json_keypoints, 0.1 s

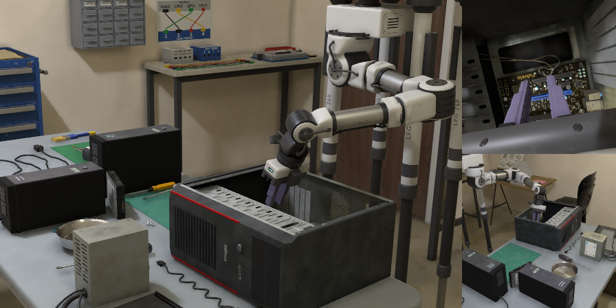R 653 113 131, 1 -36 -93, -100 3 -2, 24. Base. Camera 1837 1256 731, -64 -71 -28, -75 67 1
{"arm": {"points": [652.3, 156.2, 242.9, 674.9, 112.7, 131.1, 631.2, 114.2, 130.3]}, "base": [0.0, 0.0, 0.000]}

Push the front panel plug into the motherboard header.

{"arm": {"points": [640.5, 152.7, 294.8, 670.8, 118.2, 181.8, 627.3, 119.5, 178.2]}, "base": [0.0, -0.1, 0.000]}
